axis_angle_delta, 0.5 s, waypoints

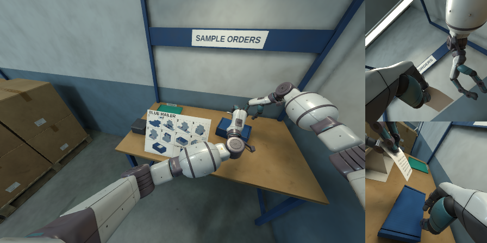R 845 -442 197, 0 1 -100, 64 76 1, 24, tips 21 36 153, 30 80 154, 6 80 154. L 733 -276 292, 92 -10 -38, -36 17 -92, 0, tips 21 -48 152, 30 -64 154, 5 -65 153. Base. Head 3 40. Camera 130 4 726, 76 4 -64, 5 -100 0

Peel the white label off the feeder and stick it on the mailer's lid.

right position: 0.0 0.0 0.0; gripper: 2.4; thumb: 0.0 0.0 0.0; index: 0.0 0.0 0.0; middle: 0.0 0.0 0.0
left position: 5.8 -6.6 -7.8; rotation: -0.14 -0.46 -0.88 2.5; thumb: 0.1 -1.1 -0.4; index: 0.0 0.7 -0.3; middle: 0.1 0.3 -0.1
base: 0.0 0.0 0.0
